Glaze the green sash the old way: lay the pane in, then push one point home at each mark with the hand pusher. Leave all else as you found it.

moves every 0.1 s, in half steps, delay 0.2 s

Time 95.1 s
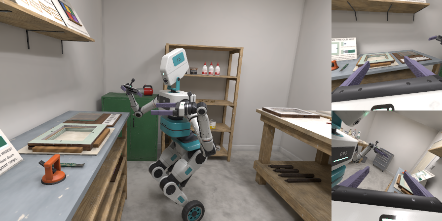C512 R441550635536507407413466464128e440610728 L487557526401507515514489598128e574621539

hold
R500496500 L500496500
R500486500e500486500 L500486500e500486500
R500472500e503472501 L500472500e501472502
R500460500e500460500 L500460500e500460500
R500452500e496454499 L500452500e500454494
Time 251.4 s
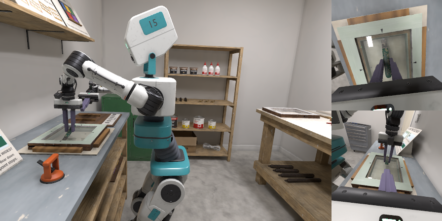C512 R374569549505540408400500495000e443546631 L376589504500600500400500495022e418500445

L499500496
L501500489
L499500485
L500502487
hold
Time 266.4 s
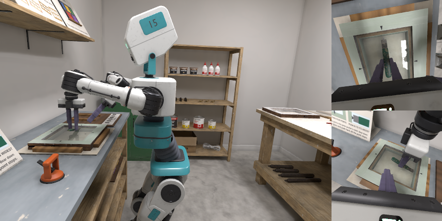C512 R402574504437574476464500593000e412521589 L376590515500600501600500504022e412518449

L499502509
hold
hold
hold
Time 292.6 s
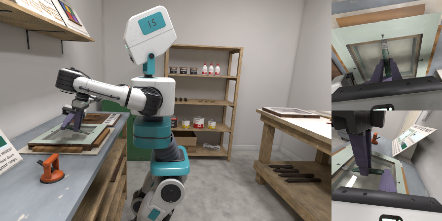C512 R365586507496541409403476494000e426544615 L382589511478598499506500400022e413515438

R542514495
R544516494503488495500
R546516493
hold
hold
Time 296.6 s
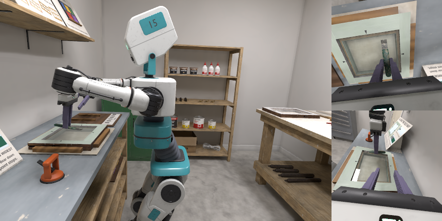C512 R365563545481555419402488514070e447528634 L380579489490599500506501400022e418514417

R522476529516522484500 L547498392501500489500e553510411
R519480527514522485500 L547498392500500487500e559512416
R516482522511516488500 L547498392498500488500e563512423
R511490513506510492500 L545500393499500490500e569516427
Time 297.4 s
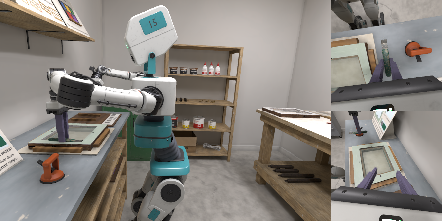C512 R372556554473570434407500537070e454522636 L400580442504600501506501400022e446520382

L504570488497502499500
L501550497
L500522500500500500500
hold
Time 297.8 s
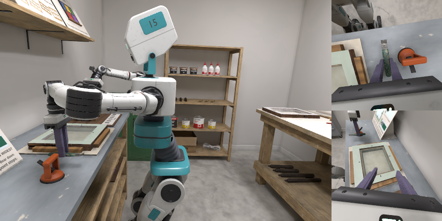C512 R372556554473570434407500537070e454522636 L403594436507600500505500400022e448526380

hold
L500506500
L500514500
L500518500
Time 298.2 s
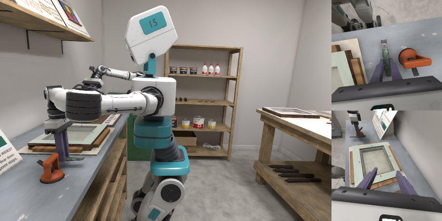C512 R372556554473570434407500537070e453522636 L403595436506600500505500400022e449526379

L500518500
L500518500
L500518500500500500516
hold
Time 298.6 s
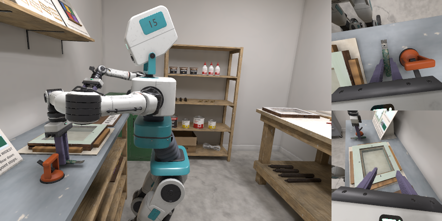C512 R372556554473570434407500537070e453522636 L403599436507600500505500400022e448528379

hold
hold
hold
hold
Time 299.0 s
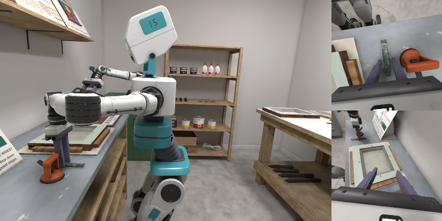C512 R372556554473570434407500537070e453522636 L403601436507600500505500400038e448528380

L500482500
L500460500
L500438500
L500424500500500500522e501470504
L500420500e501468504
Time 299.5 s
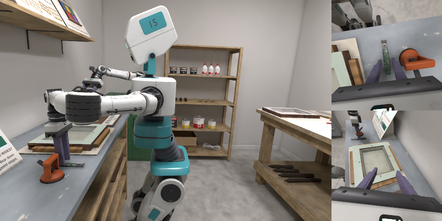C512 R372556554473570434407500537070e453522636 L403595436506600500505500400038e449526379

L500418500e498470507
L500420500
L500422500
L500434500
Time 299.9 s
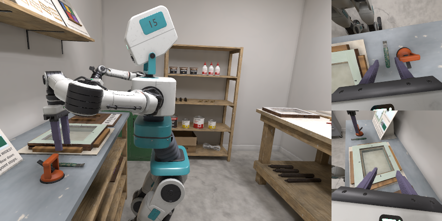C512 R372556554473570434407500537070e453522636 L403577435506600500505500400060e449519381

L498452501
L500476500
L500494500
hold
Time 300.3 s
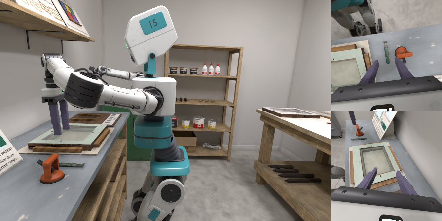C512 R372556554473570434407500537070e453522636 L403564436506600500505500400060e448516382

hold
hold
hold
hold
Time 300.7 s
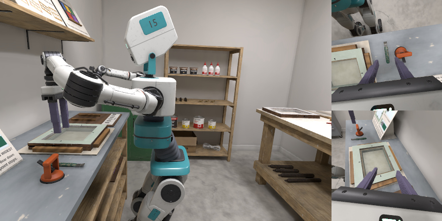C512 R372556554473570434407500537070e453522636 L403564436506600500505500400060e448516382

hold
hold
hold
hold
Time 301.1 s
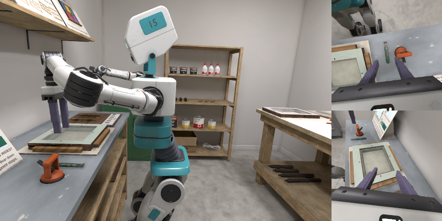C512 R372556554473570434407500537070e453522636 L403564436506600500505500400060e448516382

done
